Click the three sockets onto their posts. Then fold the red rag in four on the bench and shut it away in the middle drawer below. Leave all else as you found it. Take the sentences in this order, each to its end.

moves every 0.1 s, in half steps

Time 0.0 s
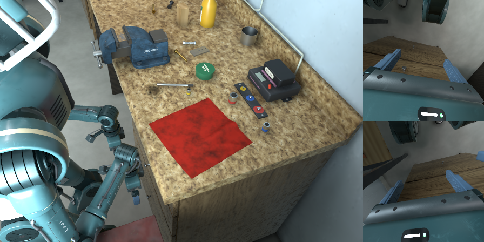C549 R466754388500600500465500594110e439707319 L446761435501600500465500594110e371708448

hold
B495500504
B482501515
B467501528
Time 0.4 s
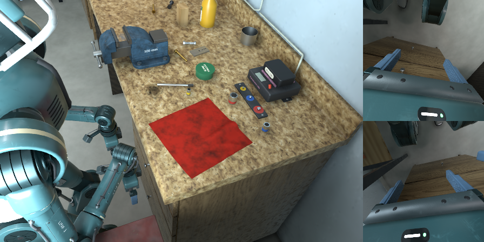C549 R462754389499600500463500593110e437707319 L440761435501600500463500593110e367708446

B458501534
B461501532
B475500521
hold
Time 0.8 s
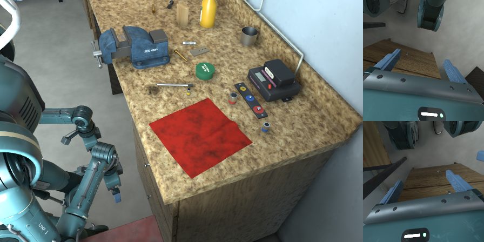C549 R448754389500600500456500590110e428707318 L423761433501600500456501590110e348708439

hold
hold
hold
hold
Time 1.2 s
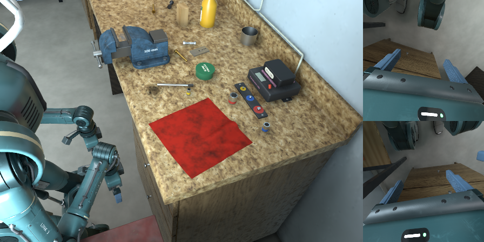C549 R449754389500600500456500590110e429707318 L424761434501600500456500590110e348708439

hold
R500484500 L502484501
R501464498 L503464502
R502434497 L505434504
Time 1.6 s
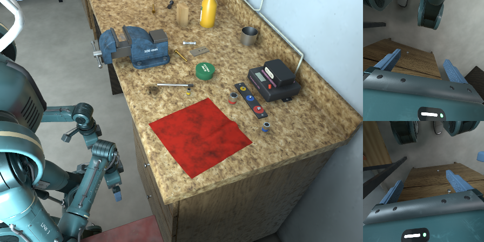C549 R449749389499600500456500590110e429707318 L424756434501600500456500590110e349708439

R504416495 L506416505
R502420497 L505420504
R501438498e545490507 L506438502
R503448500500500500500e589474492 L506448502
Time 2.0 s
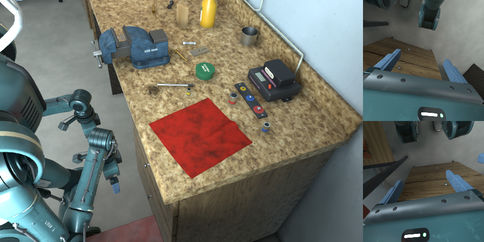C549 R450734388500600500456500590110e434707320 L425741435501600500456501590110e352708439

R504448498e614458486 L510448500500500500500e533494578
R502436497e626442493 L510436503e559466676
R501418498e633422504 L506420509e586432717
R504402495e632408515 L502404511e602408686
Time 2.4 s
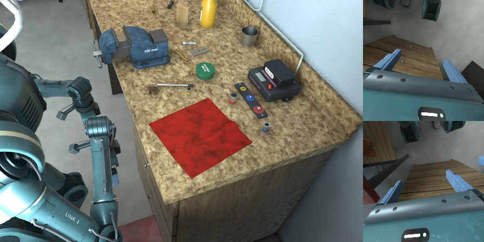C549 R450719388500600500456500590110e459695319 L427726435502600500456500590110e364702467

R504392495e619398523 L504394508e605396643
R502388494e602394528 L505388506e601392608
R502386494e585392530 L507386508e592390580
R502384494e571392529 L507386508e582390560
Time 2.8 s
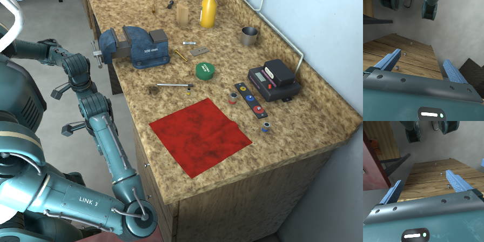C549 R451696386500600500456500590110e480674324 L428703437502600500456500590110e385681491

R504384495e559386525 L508384506e573392546
R502386497e549376518 L509384504e565388537
R504386495e540366508 L511386506e553380530
R504394495e527366498 L509388504e538374526
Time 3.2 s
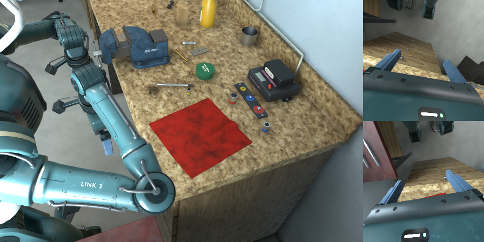C549 R452672385500600500456500590110e491649328 L430679438501600500456501590110e398658499

R501410496e516382489 L506392505e523370520
R500436497e505410486 L506406505e509386514
R501464498e500444490 L505430504e502412511
R500486500e499472492 L503458502e496442505
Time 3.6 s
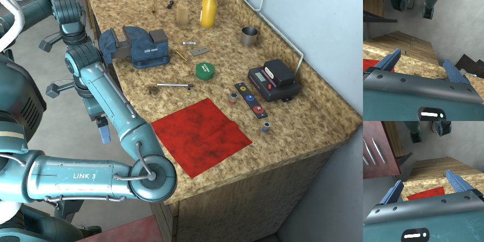C549 R452661385500600500456500590110e493629326 L431662439501600500456501590110e401635502

R500496500 L502482501
L502494501
hold
hold
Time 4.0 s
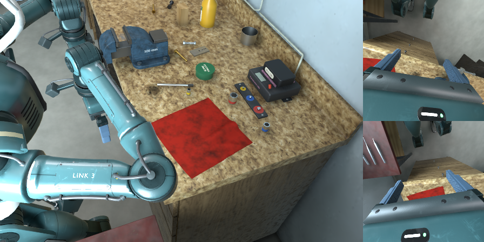C549 R452660385499600500456500590110e493628326 L431660439501600500456501590110e400631503

B502500502
B507502511
B514506526
B523510543
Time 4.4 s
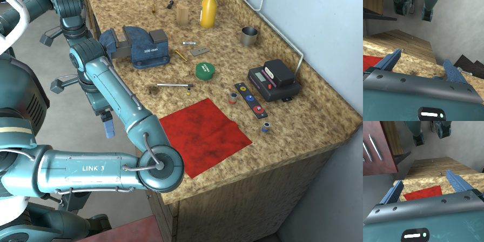C549 R454660391499600500452500588110e496628331 L431660444501600500452500588110e398631505

B530513556
B535516566
R501500501 B538517572
B539518574
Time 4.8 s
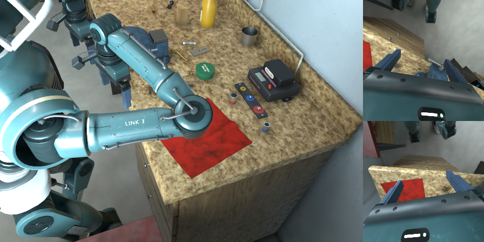C549 R460660418499600500436500577110e512628365 L427660466501600500436501577110e384631519

B539517572
B536516567
B530514558
B524511546
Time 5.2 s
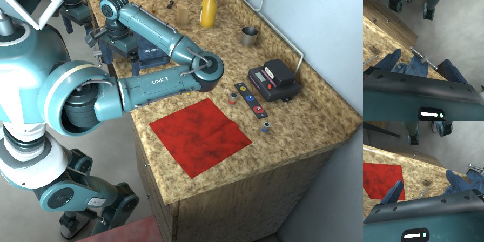C549 R461660445499600499423500564110e521628404 L419660486501600500423501564110e366631530

B516507531
L501500497 B508503515
hold
hold
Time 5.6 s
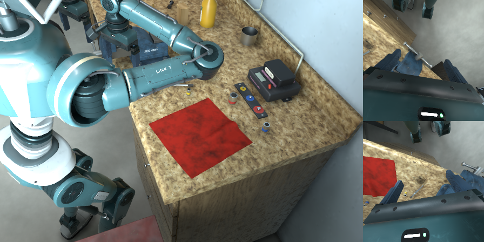C549 R460660451499600500420500560110e523628416 L417660489501600500420501561110e360631533

hold
hold
R515508504500500500460e506492481
R534516506500500500460e514488460
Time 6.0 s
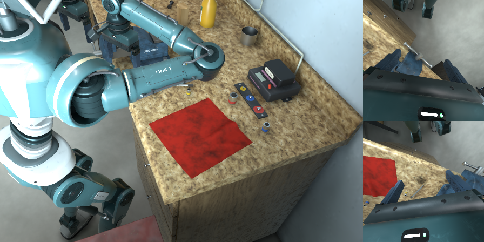C549 R462661451500600500420500560103e523627415 L417660489501600500421501561110e361631532

R561526511500500500460e520488437
R581536516500500500460e520504430
R594544519500500500460e519520429
R601548520500500500460
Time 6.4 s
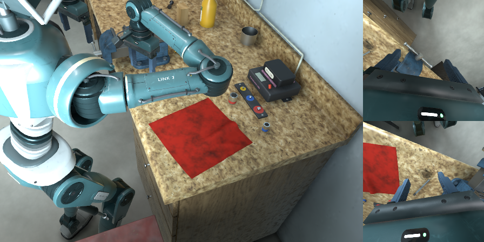C549 R479669454499600499420500560067e527628401 L417660489501600500421501561110e360631532

R604548521502500499460
R605548520501500497467
R603548519
R601546520
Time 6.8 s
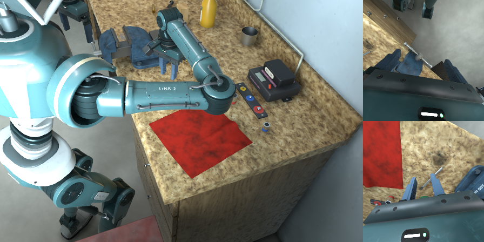C549 R500679459500600500420500560031e529634391 L417660489501600500421501561110e361631532

R599546521
R591542518
R570532515
R545520511
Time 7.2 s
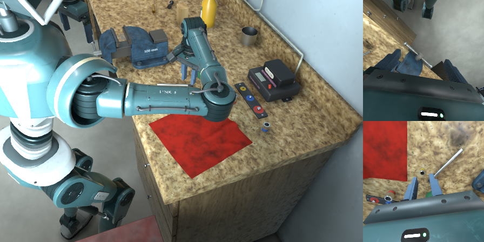C549 R517687462500600500420500560029e529637388 L417660489501600500421501561110e361631532

R521510506
hold
R500500500
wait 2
R495514498
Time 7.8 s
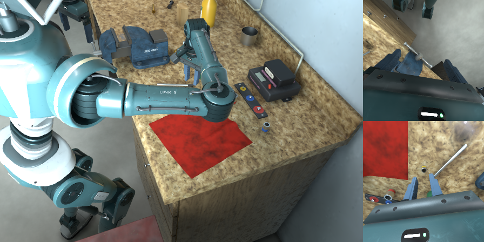C549 R519688462500600500420500560029e529638388 L417660489501600500421501561110e361631532

R489530496
R489550496e499512494
R495558498e498516496
R497552499e498514501
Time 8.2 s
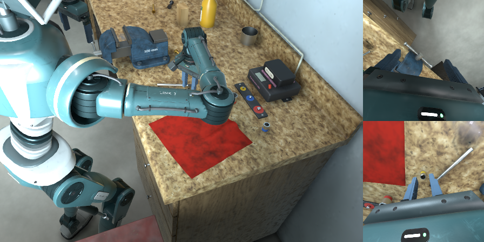C549 R517697461500600500420500560029e529640387 L417660489501600500420501561110e361631532

R497538499
R500518500
R500506500
hold
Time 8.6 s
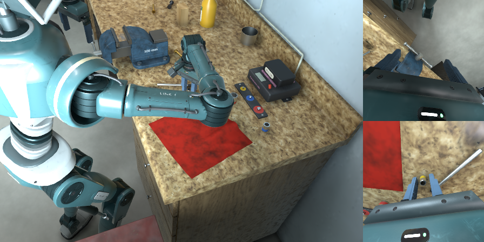C549 R517702461500600500420500560029e528642387 L417660489501600500421501561110e361631532

R500500500500500500471
hold
hold
hold
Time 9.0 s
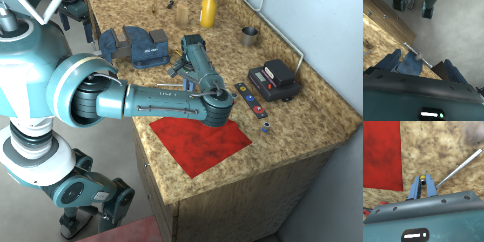C549 R517702461500600500420500560014e528642387 L417660489501600500421501561110e361631532

hold
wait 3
R500486500
R507472501500502500500
R529462504500510500500
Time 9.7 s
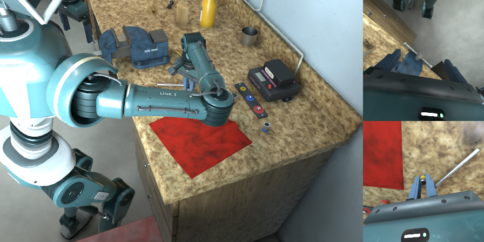C549 R517699461500600500421500561013e529641387 L417660489501600500421501561110e361631532

R554464507500518500500
R582476509500528500500
R604490512500534500500
R613498514500536500500
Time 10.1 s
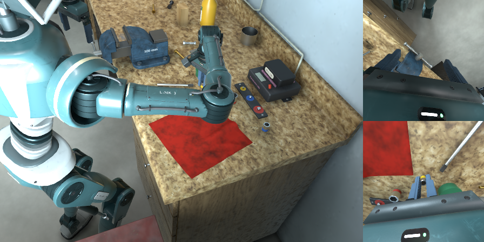C549 R533694463500600500433500574013e529639389 L417660489501600500421501561110e361631532

R615500513500538500500
R615500513500538500500
R613502514502538499500
R604504514501534497500
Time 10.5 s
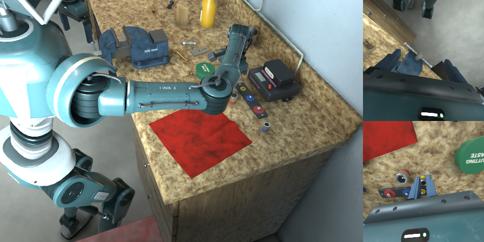C549 R557694466499600500455499590013e528639397 L417660489501600500421501561110e361631532

R589508510501528497500
R557510508499518498500
R529512504499510498500
R511508504
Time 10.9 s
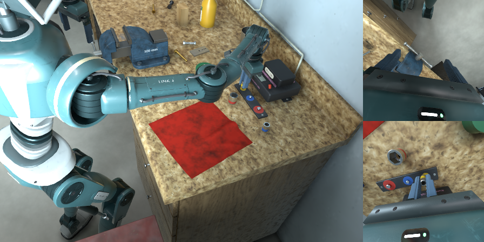C549 R570696468499600500469500595013e526639407 L417660489501600500421501561110e361631532

hold
hold
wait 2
R501500502
R503502505
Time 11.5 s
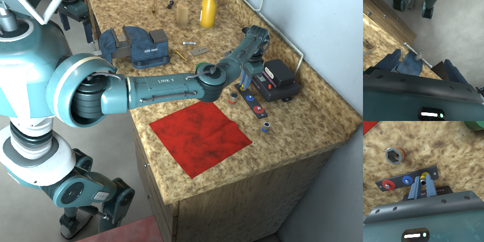C549 R570697468500600500469500595013e525640408 L417660489501600500421501561110e361631532

R503502510
R503504510
R503508505
R501514502
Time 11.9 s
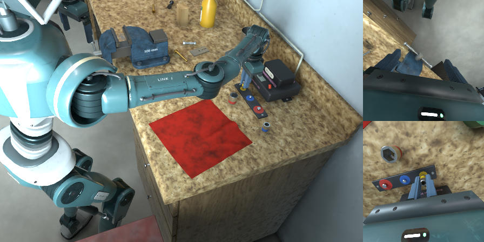C549 R571698469500600500469500595013e525640411 L417660489501600500421501561110e361631532

R500520500
R498524501
R498530501
R498536501
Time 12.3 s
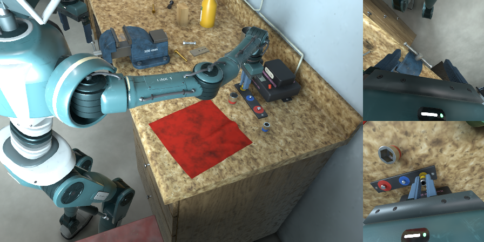C549 R571699469501600500470500595013e524641411 L417660489501600500421501561110e361631532

R498534501
hold
hold
hold
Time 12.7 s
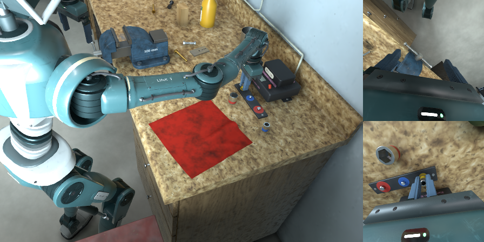C549 R571700469501600500469500595013e524641411 L417660489501600500421501561110e361631532

R498510501e501494497
R499498503
R499496503
hold
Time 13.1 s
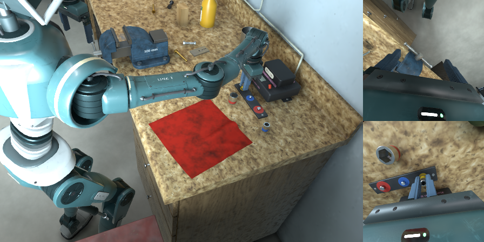C549 R571700469500600499469501595013e525640411 L417660489501600500421501561110e361631532

hold
hold
R499496503502500499515
R499498503
R500500500
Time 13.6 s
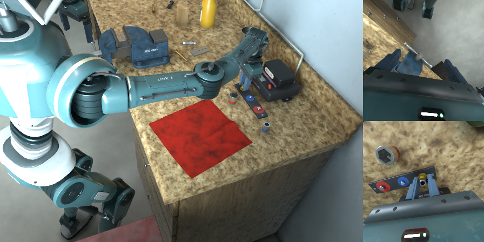C549 R571700470500600500469500595026e525640411 L417660489501600500420501561110e361631532

hold
hold
R500498500
R500488500
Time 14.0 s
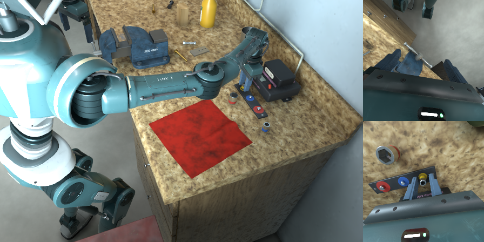C549 R571700470500600500469500595028e525640410 L417660489501600500421501561110e361631532

R499476498
R494464492
R488456484500500500515
R478458468
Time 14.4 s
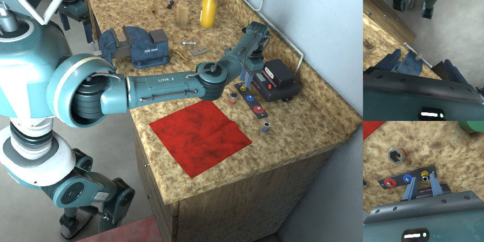C549 R569692467501600500469500595036e526637407 L417660489501600500421501561110e361631532

R466470452
R458484440
R455492440
R463498451
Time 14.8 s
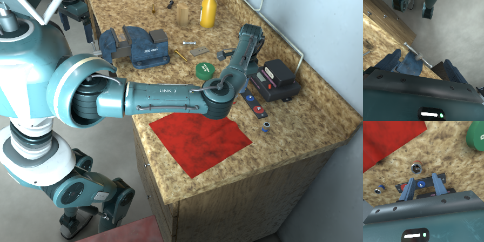C549 R561688456501600500469500595043e529637389 L417660489501600500421501561110e361631532

R475498468
R488500484
hold
hold
hold
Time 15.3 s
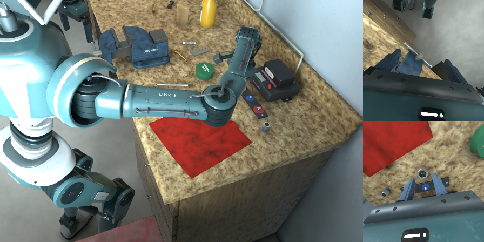C549 R559688453500600500469500595043e529637384 L417660489501600500420501561110e361631532

hold
R499516498
R497532499
R496550497e500512500
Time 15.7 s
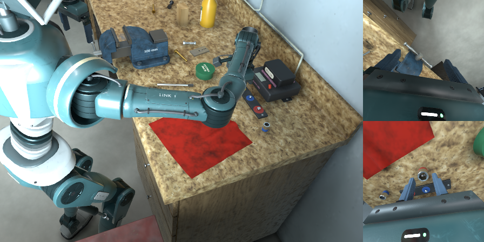C549 R558693453500600500469500595043e529638383 L417660489501600500421501561110e361631532

R497558499e499512498
R499552498
R502538499
R501518502
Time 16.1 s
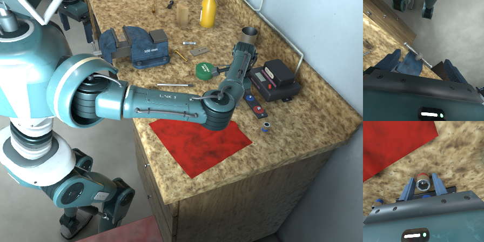C549 R558702452500600500469500595043e529641383 L417660489501600500421501561110e361631532

hold
hold
R500500500500500500460
R500500500500500500460
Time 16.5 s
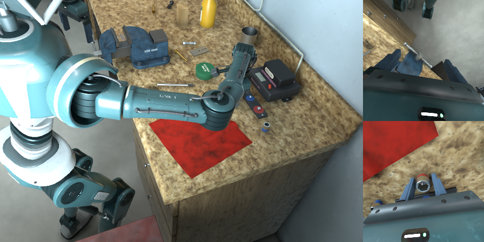C549 R558703452500600500469500595036e529641383 L417660489501600500421501561110e361631532

R500500500500500500460
hold
hold
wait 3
R500488500
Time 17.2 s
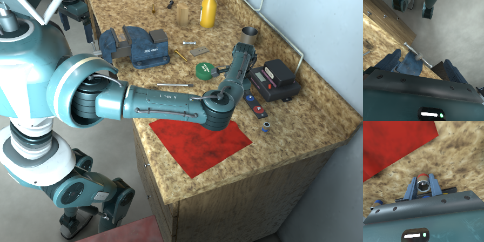C549 R558702452500600500469500595029e529641383 L417660489501600500421501561110e361631532

R504474498
R517464489
R534464479
R559474467
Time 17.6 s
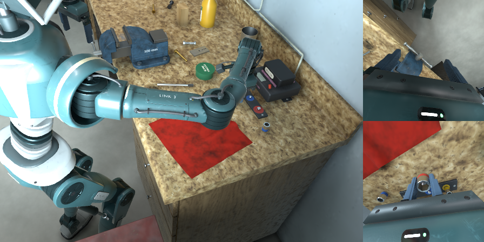C549 R563696450500600500469500595029e529639383 L417660489501600500421501561110e361631532

R576488459
R573502458
R560508464
R539510479
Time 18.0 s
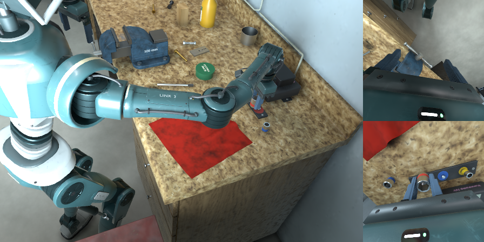C549 R577696442500600500470500595029e529639384 L417660489501600500421501561110e361631532

R518510491
hold
R502502499
hold
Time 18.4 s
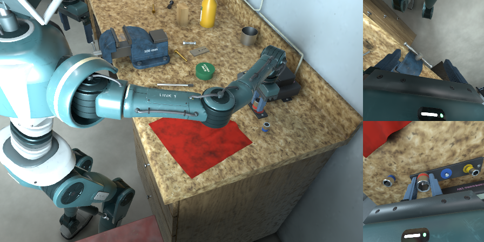C549 R578697441500600500469500595029e529639384 L417660489501600500421501561110e361631532

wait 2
R500498500
R503498501
hold
R502500499
hold
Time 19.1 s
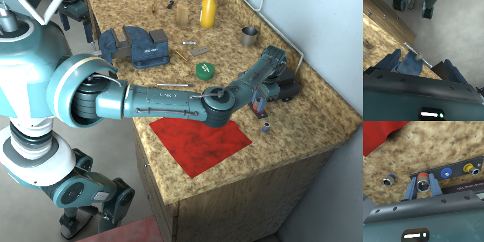C549 R579697441500600500469500595029e529639385 L417660489501600500421501561110e361631532

hold
hold
R505498502
R510498502
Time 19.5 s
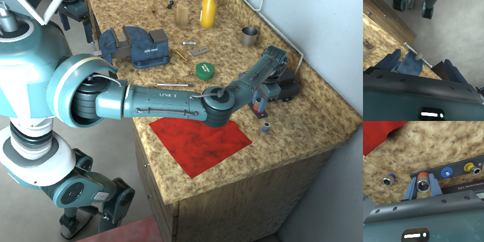C549 R579697441500600500469500595029e529639385 L417660489501600500421501561110e361631532

R512498503
R512500503
hold
hold
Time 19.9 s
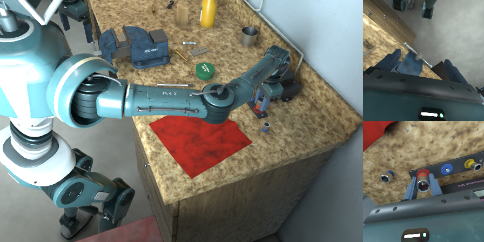C549 R581697442500600500469500595029e529639388 L417660489501600500421501561110e361631532

hold
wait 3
R500502500
R500504500
R500506500
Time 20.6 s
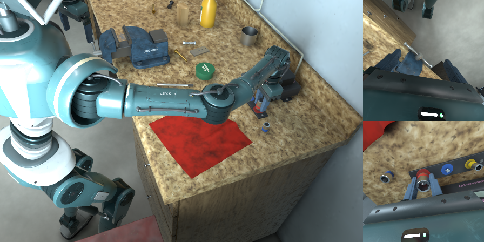C549 R581698442500600500469500595029e529640388 L417660489501600500421501561110e361631532

R500510500
R498514501
R502520499
R502526499
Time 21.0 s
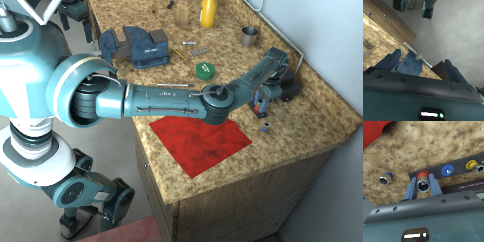C549 R581699442500600501470499595029e529640388 L417660489501600500421501561110e361631532

R502532499
R502534499e500506504
R502534499e499506503
Re498506501
